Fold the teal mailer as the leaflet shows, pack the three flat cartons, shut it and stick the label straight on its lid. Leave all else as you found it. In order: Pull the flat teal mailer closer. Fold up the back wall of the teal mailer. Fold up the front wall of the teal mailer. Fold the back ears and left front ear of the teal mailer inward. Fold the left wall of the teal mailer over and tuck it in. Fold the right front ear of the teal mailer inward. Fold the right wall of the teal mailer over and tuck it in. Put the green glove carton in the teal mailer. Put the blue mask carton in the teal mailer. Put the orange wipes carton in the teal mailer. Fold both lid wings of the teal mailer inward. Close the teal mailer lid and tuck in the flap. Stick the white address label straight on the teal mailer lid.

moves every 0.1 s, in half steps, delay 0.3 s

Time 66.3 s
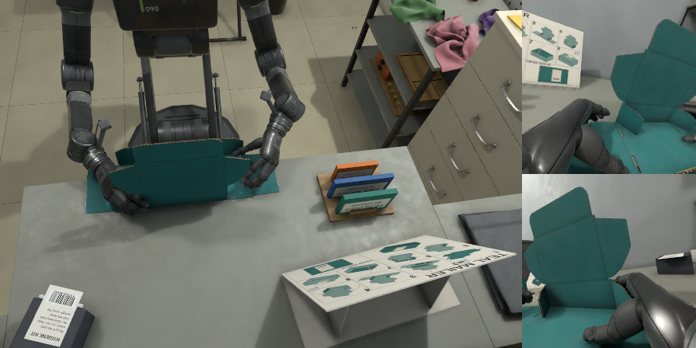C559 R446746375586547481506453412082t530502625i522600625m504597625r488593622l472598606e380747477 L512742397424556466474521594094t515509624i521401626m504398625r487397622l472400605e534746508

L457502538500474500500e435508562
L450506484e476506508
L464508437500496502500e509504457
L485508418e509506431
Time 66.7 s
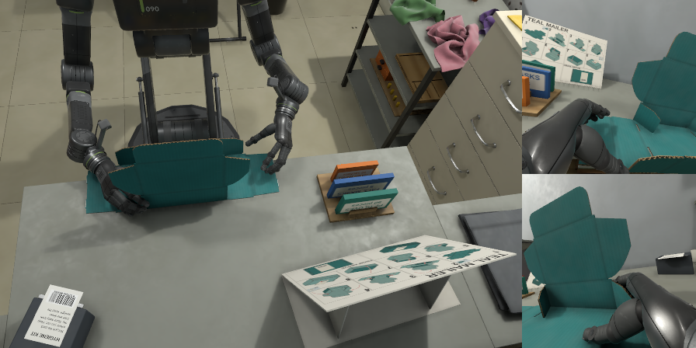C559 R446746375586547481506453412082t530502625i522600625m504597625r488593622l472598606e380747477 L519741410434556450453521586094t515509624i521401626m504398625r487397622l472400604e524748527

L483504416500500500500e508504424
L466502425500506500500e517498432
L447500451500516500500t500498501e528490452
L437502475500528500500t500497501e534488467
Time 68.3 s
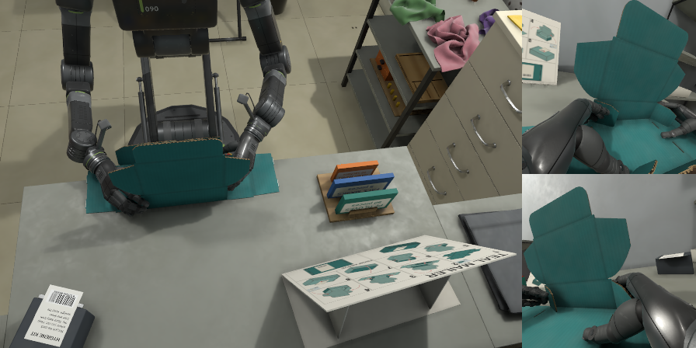C559 R446746375587547481506453412082t531502625i522600625m504597625r488593622l472598606e380747477 L494742394422556474483521596094t516508624i521400626m504398625r487397622l472400604e539744504

hold
Lt499499500
hold
hold
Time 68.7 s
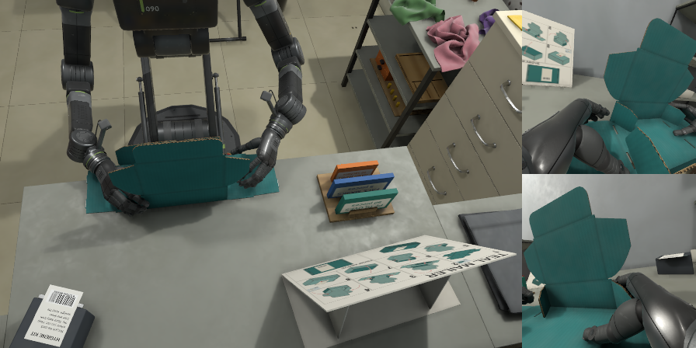C559 R446746375586547481506453412082t530502625i522600625m504597625r488593622l472598606e379747477 L507741397422556474483521596096t516510624i521400626m504397626r487397622l472400604e547740508

hold
R512534504496500510500
R512536502500500510500
hold
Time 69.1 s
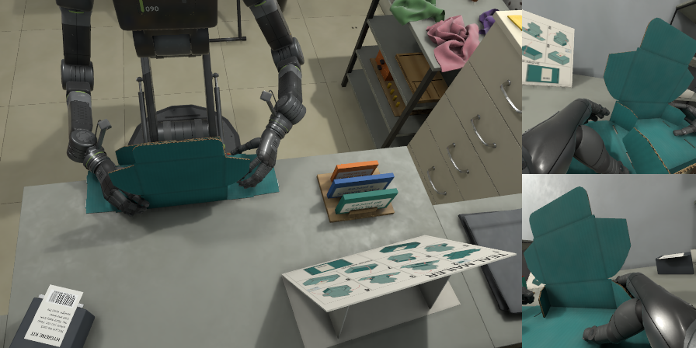C559 R446746375586547481506453412082t530502625i522600625m504597625r488593622l472598606e379747477 L507741397422556474483521596095t515509624i521400626m504397626r487397622l472400604e547740508

R510536504497498508500t467497497
Rt463495495
hold
Rt462493495
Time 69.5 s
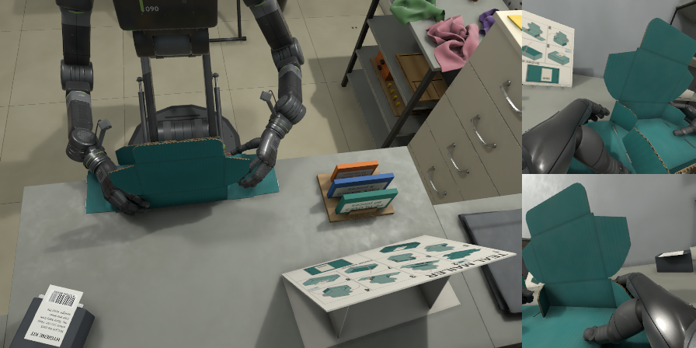C559 R446746375586548483506456410081t530502625i523599626m504597625r488593622l472598606e379747477 L507741397422556474483521596095t515509624i521400626m504397626r487397622l472400604e547740508

Rt486485498i500500501
Rt485481497i500498501
Rt484478495
R513526504t479475494i501500500
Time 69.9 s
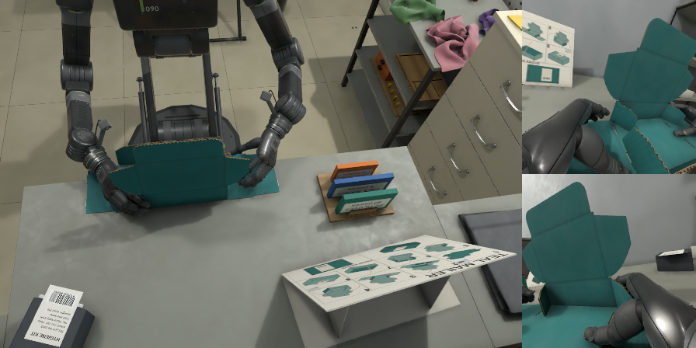C559 R446747375586548483507457410081t531503625i522602625m504597625r488593622l472598606e379747477 L507741397422556474483521596095t515509624i521400626m504397626r487397622l472400604e547740508

Rt478476495i501502500
R507522505t479485498i501504499
hold
hold
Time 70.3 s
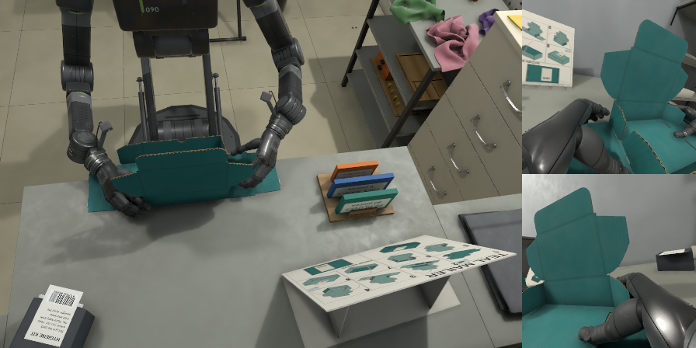C559 R447748375586549483507456410087t539498623i523602625m504597625r488593622l472598606e380747477 L507742397422556474483521596095t515509624i521400626m504397626r487397622l472400604e547740508

L500500498
hold
hold
R506520503493498505500t471495500i499500500 L513498533502492514500t500493501i500502500m500505500r500505500l500505502
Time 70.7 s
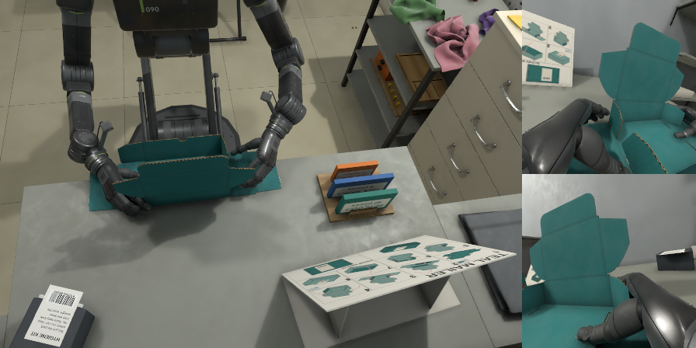C559 R447748375586549483507456410088t540498623i523605625m504597625r488593622l472598606e380747477 L507742397422556474483521596095t515509624i521400626m504397626r487397622l472400604e547740508

R506518503491498505500t472496500i499502499 L526494565502484527500i500507500m500510500r500510500
R506518503489498504500t472497501i499503499 L532494586503478533500t500494500i500507499m500504500r500504500l500504502
R506518501489498504500i501505498 L532492586500478535500t500497500m500505500r500504500e469500614
R504518499489498504500t473494500i503506497 L530494586500480536500t500497500i500499499r500503500e459496613
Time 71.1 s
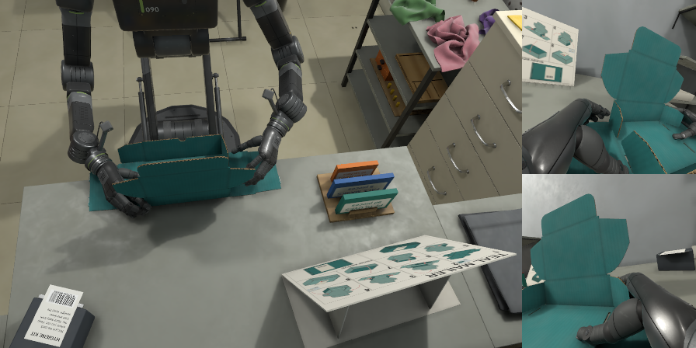C559 R447748375586548483508456411088t540499623i522605624m504597625r488593622l472598606e380747477 L508741401419552471478519596088t515505625i521403627m504400626r488400622l473404607e547740510

R504518499489498504500t472491500i504505498 L531494582502480537500t500496500i500499500m500502500e454490608
R505516497487498504500 L531492582502480535500t500489501i500504501m500503500
L529498580503480533500t500499500i500501500m500501500
L524530561502484525500t500503500
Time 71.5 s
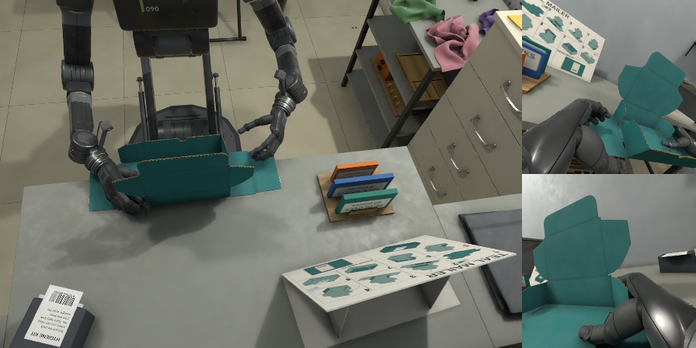C559 R447748376586547483508453412088t539501623i522609623m504597625r488593622l472598606e380747477 L515739418415532459460511591078t515500625i521407626m504407626r488406622l473406607e542740533

R504520499 L518566535501490516500t500505499
L512594512
L509598497499500504500
L508574477
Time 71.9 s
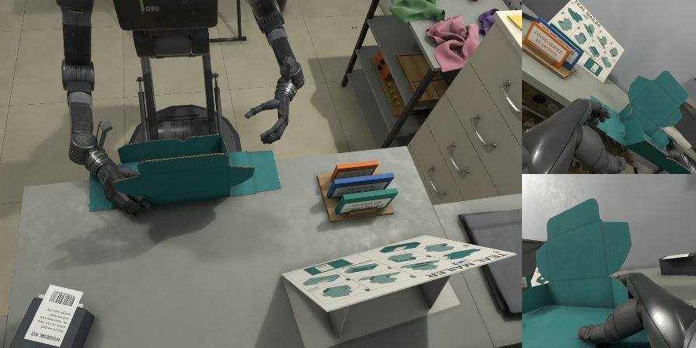C559 R447747376587546483509451413090t538500624i524613621m504597625r488593622l472598606e380747477 L521741432416516448448501585074t515497625i521408626m504408626r488407622l472406607e531737552

L511544459
L511514445
L511502445
L506498463
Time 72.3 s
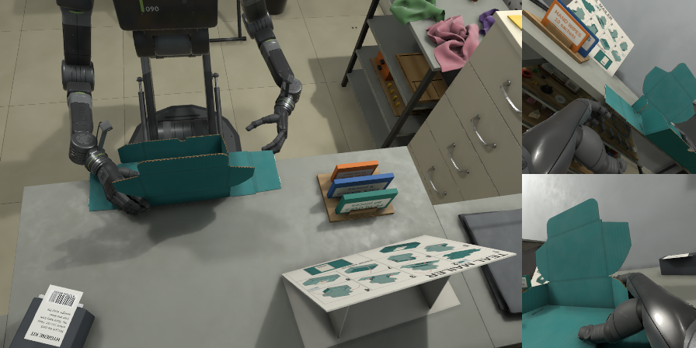C559 R447747376587546483509451413090t539500624i524613621m504597625r488593622l472598606e380747477 L523758430416513448447500585076t515499624i521408626m504408626r488407622l472406607e522742546

L503498484
L501500496
R504520499491500507500
hold
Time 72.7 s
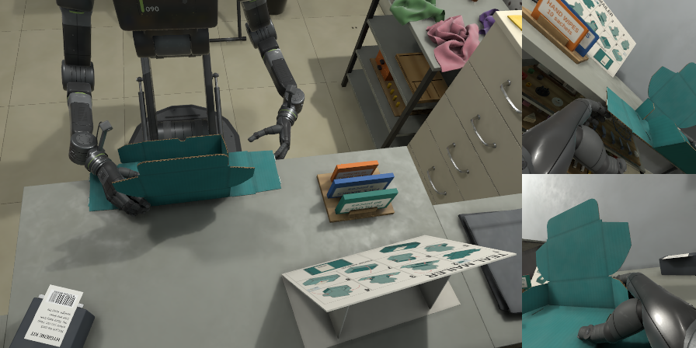C559 R447747376587546483509451413090t539500624i524613621m504597625r488593622l472598606e380747477 L524758422416514448448500585076t515499624i521408626m504408626r488407622l472406607e525744540

hold
R504520499493500505500
hold
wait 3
L498500498
